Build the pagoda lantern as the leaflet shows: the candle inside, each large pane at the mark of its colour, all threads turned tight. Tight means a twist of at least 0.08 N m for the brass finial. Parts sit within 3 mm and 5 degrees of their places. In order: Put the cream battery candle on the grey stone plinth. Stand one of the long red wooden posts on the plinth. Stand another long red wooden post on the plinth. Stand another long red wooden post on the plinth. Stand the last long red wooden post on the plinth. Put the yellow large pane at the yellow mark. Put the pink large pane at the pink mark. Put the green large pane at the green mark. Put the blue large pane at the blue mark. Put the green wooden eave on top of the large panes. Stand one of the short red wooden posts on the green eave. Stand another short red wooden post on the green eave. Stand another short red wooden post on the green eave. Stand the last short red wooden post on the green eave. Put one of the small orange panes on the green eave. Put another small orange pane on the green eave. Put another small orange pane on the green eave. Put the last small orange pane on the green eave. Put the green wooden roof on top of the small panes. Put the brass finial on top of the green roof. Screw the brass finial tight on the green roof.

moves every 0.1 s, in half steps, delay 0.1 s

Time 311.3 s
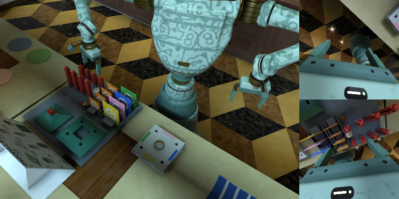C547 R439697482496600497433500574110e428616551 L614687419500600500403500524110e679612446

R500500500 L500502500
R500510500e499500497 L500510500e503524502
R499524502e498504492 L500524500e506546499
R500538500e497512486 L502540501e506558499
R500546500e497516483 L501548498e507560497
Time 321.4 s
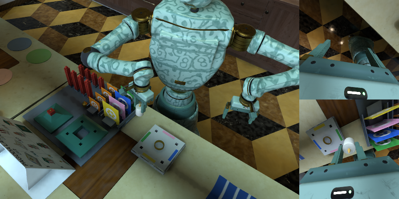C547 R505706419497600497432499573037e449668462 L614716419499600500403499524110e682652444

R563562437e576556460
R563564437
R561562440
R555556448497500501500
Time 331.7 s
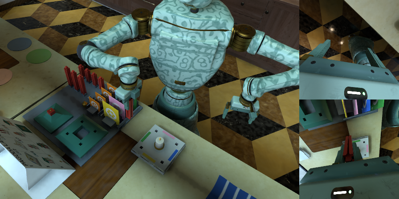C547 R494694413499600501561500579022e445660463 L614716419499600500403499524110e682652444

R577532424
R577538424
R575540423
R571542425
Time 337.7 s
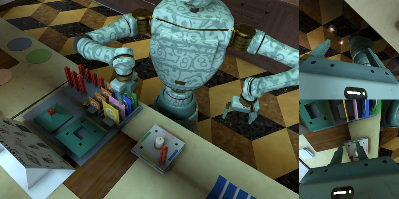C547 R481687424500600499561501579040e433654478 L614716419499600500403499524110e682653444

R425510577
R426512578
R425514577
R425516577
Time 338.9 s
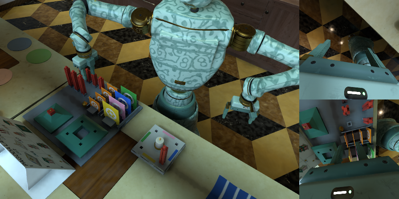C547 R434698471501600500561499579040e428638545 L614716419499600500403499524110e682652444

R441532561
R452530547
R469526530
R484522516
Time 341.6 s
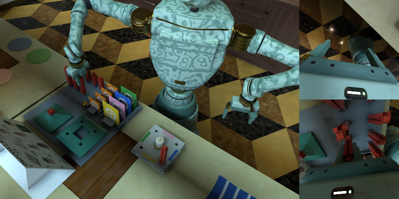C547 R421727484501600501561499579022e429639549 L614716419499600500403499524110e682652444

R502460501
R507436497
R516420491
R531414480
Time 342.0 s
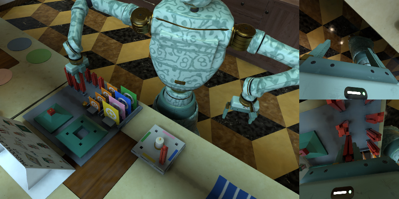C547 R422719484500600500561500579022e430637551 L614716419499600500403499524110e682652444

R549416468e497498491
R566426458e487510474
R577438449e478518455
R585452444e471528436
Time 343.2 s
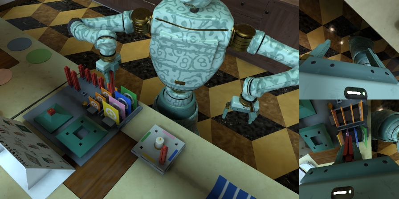C547 R469690453500600501561500579022e423656505 L614716419500600500403499524110e682652444

R593502440
R593506440
R594508439
R592512437
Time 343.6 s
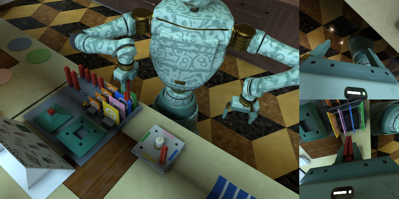C547 R488691440499600501561500579022e432656480 L614716419499600500403499524110e682652444

R591514439e570516413
R592518442e576522422
R593522440e582522428
R591524439e585524437
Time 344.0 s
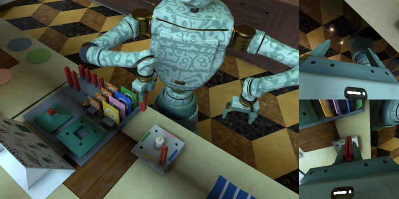C547 R508694427499600501561500579022e447658461 L614716419500600500403499524110e682652444

R590530441e586528446
R587534441e590532455
R586540443e594538463
R582548445e594544473
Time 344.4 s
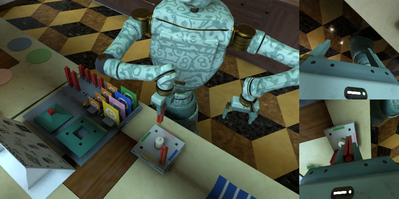C547 R527700414499600501561500579022e466663448 L614716419499600500403499524110e682652444

R577556449498500499500e593548482
R560558459
R542556471
R521546483
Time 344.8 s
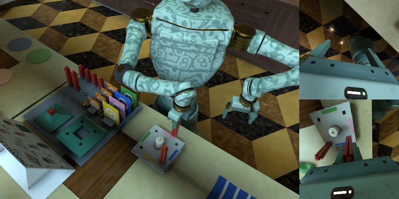C547 R543710404498600501561500580022e485671444 L614716419499600500403499524110e682652444

R509534494
R501520498
hold
hold
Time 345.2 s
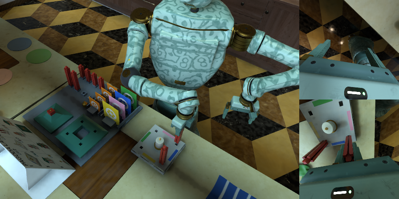C547 R546718401499600500561500580022e490676445 L614716419499600500403499524110e682652444

hold
R499502502
R500506500
R500510500
R500510500
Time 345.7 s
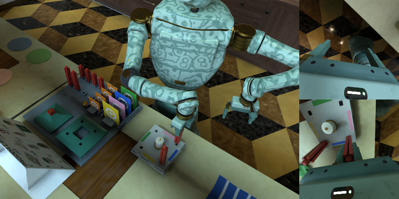C547 R546719401499600500561500580022e490677445 L614716419499600500403499524110e682652444

R500510500
R500510500
R499510502
R499510502
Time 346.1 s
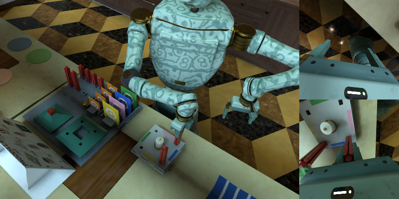C547 R546721401499600500561500579022e490678446 L614716419499600500403499524110e682652444

R499510502
R500510500
R500508500
hold
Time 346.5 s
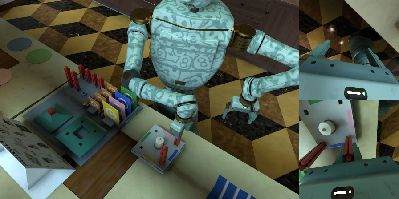C547 R546723401499600500561500580022e490680446 L614716419499600500403499524110e682652444

hold
R500500500
hold
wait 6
R500500500500500500518
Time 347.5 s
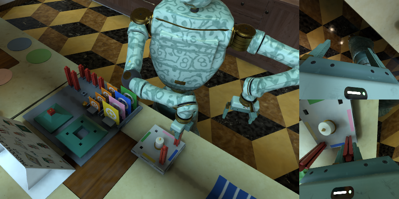C547 R546724401499600500561500580022e491680446 L614716419499600500403499524110e682652444

hold
hold
hold
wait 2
R499482502
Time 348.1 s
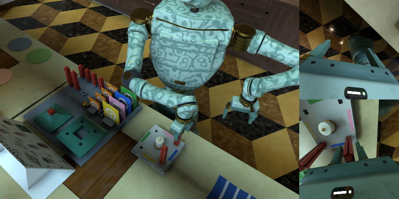C547 R546724401499600500561500580040e491680446 L614716419499600500403499524110e682652444

R501462503
R501440503
R501422503
R495406504
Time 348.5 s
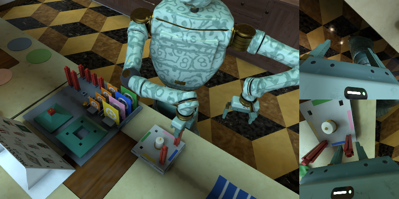C547 R546717401499600500561500579040e489675445 L614716419499600500403499524110e682652444

R486400510501500498500
R466412525e453438497
R443426541e431450508
R426446551
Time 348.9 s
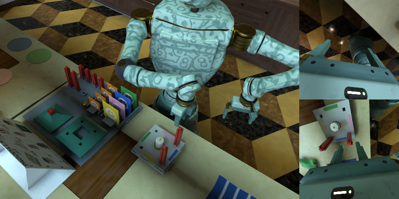C547 R543697404500600500561500579040e483661442 L614716419499600500403499524110e682652444

R418460555
R415474560
R412480560e408486548
R411488562e414494554
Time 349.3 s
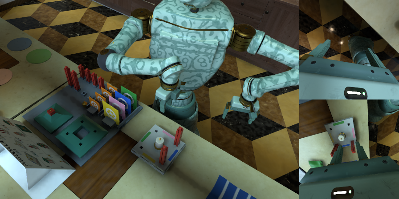C547 R526688415500600499561500580040e464653448 L614716419499600500403499524110e682652444

R411492562502500501500e415496563
R411496562e418496569
R411498562e419490578
R411502562e422486587
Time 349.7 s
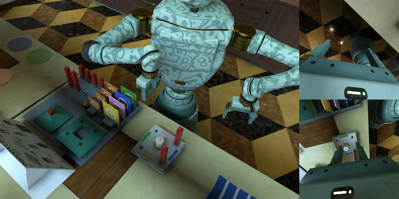C547 R505686429500600499561500579040e442652465 L614716419499600500403499524110e682652444

R409504561e429492595
R411504562e439502599
R411506562
R411510562
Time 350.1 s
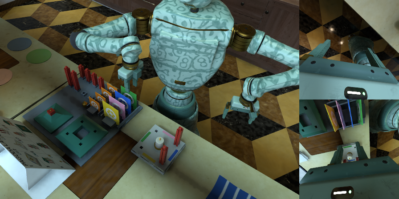C547 R489687440500600500561500579040e431651480 L614716419499600500403499524110e682652444

R412512560
R409512561
R409512561
R411514562
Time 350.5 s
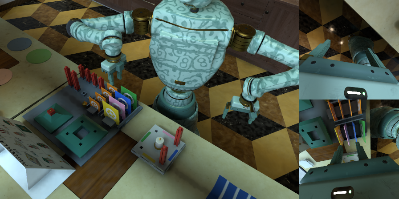C547 R470689452501600500561500579040e423652505 L614716419499600500403499524110e682652444

R412514560
R413514559
R413516559
R413518559
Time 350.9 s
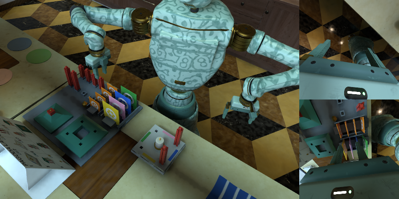C547 R451692465501600500561499579040e423646532 L614716419499600500403499524110e682652444

R412520560
R413522559
R413524559
R416526558
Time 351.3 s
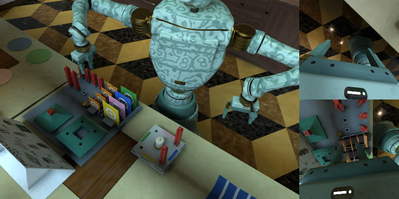C547 R432697477501600501561499579040e430639550 L614716419499600500403499524110e682652444

R420530556
R430532549
R445530537
R464526524
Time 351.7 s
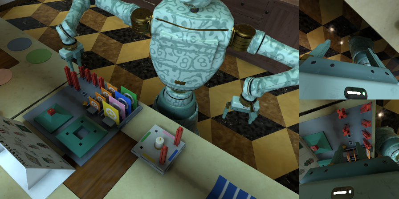C547 R416703489501600501561499579040e434637558 L614716419499600500403499524110e682652444

R482520512
R494512505
hold
R500498500499500502500
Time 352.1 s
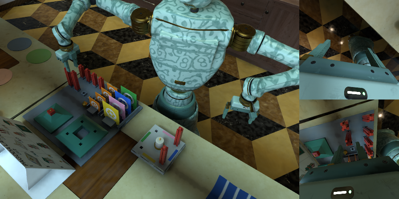C547 R410708492501600501561499579040e435638559 L614716419499600500403499524110e682652444

hold
R500502500
R500516500
R500532500
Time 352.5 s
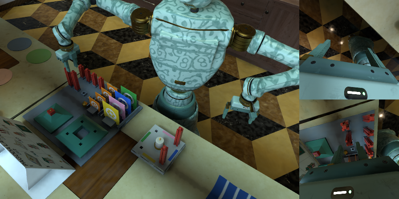C547 R410708492500600500561500579040e435638559 L614716419499600500403499524110e682652444

R500554500e493514493
R500568500e489520485
R500566500e491516489
R500554500
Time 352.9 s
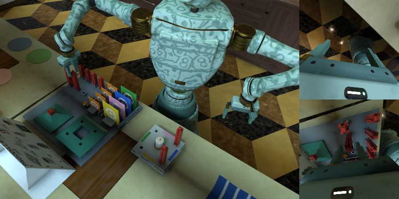C547 R410718492500600501561499579040e433640557 L614716419499600500403499524110e682652444

R500534500
R502516501
hold
R500500500
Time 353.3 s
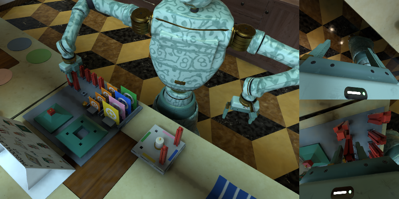C547 R410727492500600500561499579040e432642555 L614716419499600500403499524110e682652444

hold
R500500500500500500460
hold
hold
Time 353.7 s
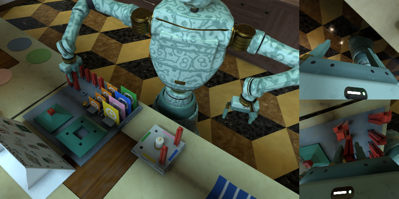C547 R410727492500600500561499579022e432642555 L614716419499600500403499524110e682652444

hold
R500498500
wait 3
R500482500
R503460499
R506438495
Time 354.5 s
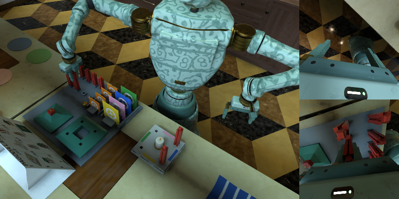C547 R410725492500600501561499579022e432642555 L614716419499600500403499524110e682652444

R515424486
R531422470e499494497
R546426454e489500480
R559434439e481502467
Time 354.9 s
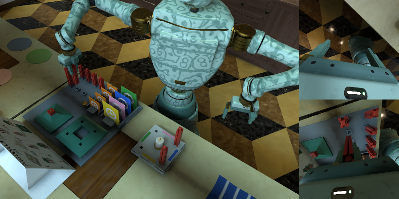C547 R415709487500600500561500579022e433639556 L614716419499600500403499524110e682652444

R567444432e474506453
R569456429
R571464425
R574472425
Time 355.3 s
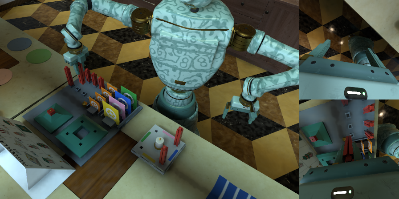C547 R429698473500600500561500579022e427641544 L614716419499600500403499524110e682652444

R575476423
R575480423
R575484423
R575488423
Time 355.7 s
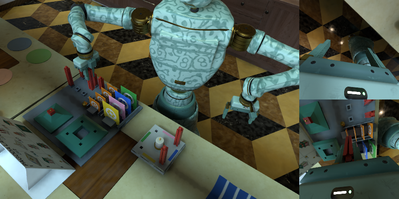C547 R444693457500600501561500579022e422650522 L614716419499600500403499524110e682652444

R576490422e504526381
R576494422
R576498422
R577502424
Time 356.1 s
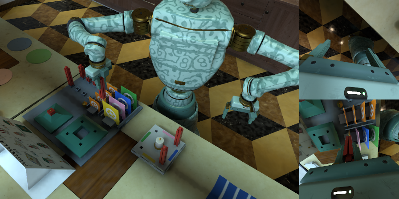C547 R461691440499600501561500579022e425654497 L614716419499600500403499524110e682653444

R574504425
R575508423
R575514423
R575520423
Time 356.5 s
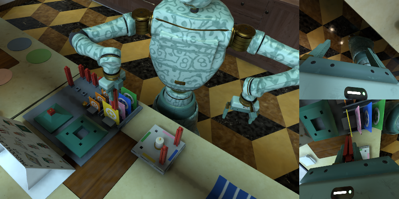C547 R474692426499600501561500580022e431655481 L614716419499600500403499524110e682653444

R572524424e562524421
R570532427e567532427
R569542429e571536437
R564554432e571542447
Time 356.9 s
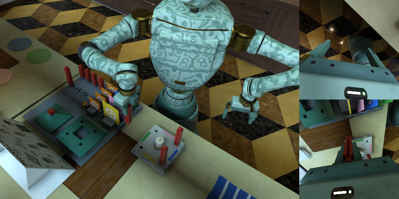C547 R490697410499600501561500580022e445659463 L614716419499600500403499524110e682652444

R555562441e568548457
R541566455
R525564471
R511550488
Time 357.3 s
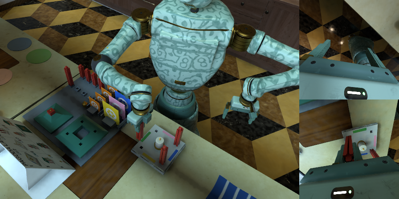C547 R503709397499600501561500580022e459668454 L614716419499600500403499524110e682652444

R502536497
R500518500
R499506502
hold
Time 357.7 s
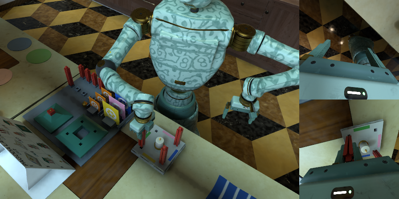C547 R504717396499600500561500580022e462673454 L614716419499600500403499524110e682652444

hold
R499500502
R499504502
R499508502
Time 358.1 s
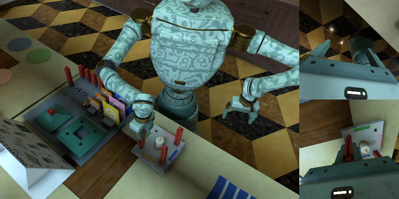C547 R504717396499600500561500580022e462673454 L614716419499600500403499524110e682652444

R499510502
R499510502
R499510502
R499510502
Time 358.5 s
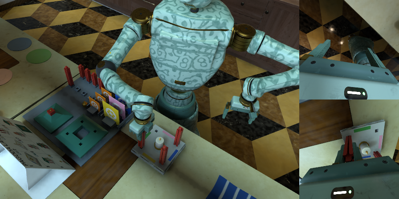C547 R504720396499600500561500580022e462674454 L614716419499600500403499524110e682652444

R499508502
R502508501
R502510501
R499512502
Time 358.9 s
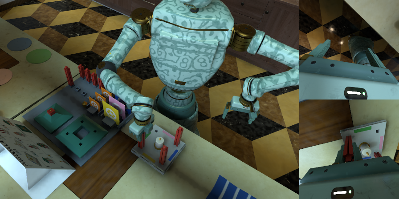C547 R504722396499600500561500580022e462676455 L614716419499600500403499524110e682652444

R499510502
R499508502
hold
hold
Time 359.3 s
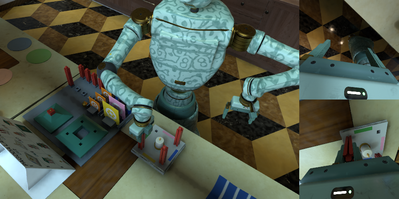C547 R504724396500600500561500580022e462677455 L614716419499600500403499524110e682652444

R500502500
hold
R500498500
hold
R499500502
hold
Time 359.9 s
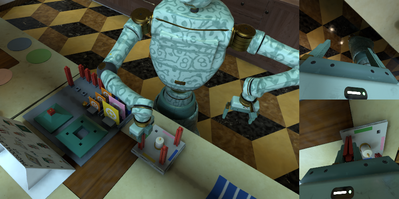C547 R504724396499600500561500580022e462677455 L614716419499600500403499524110e682652444

R499500502500500500518
hold
hold
hold
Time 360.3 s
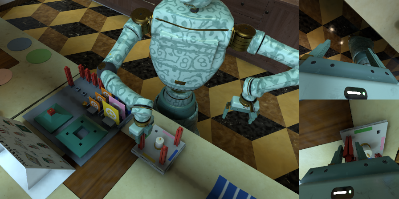C547 R504724396500600500561500580040e462677455 L614716419499600500403499524110e682652444

R502498501
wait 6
R501498503
hold
hold
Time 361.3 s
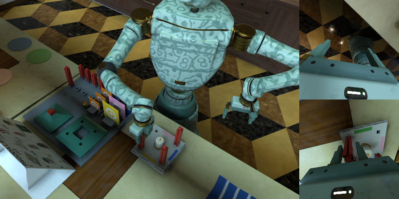C547 R504724396500600500561500580040e462677455 L614716419499600500403499524110e682652444

R500482500
R500464500
R500440500
R502422501
